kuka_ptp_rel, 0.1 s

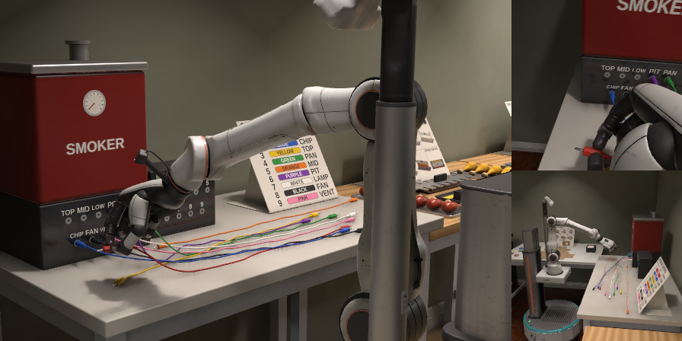R joints -8 -5 118 16 24 9, 627 170 82, 15 48 -86, 97 -24 3, 0, tips 25 53 154, 27 80 156, 9 64 89, -14 61 80, -31 60 73. Torso joints 349. Base. Camera -614 939 522, 71 -68 -18, -69 -72 0

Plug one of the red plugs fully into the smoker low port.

PTP_REL {A1 -0.82, A2 -0.05, A3 -0.09, A4 -8.20, A5 -0.60, A6 10.02}
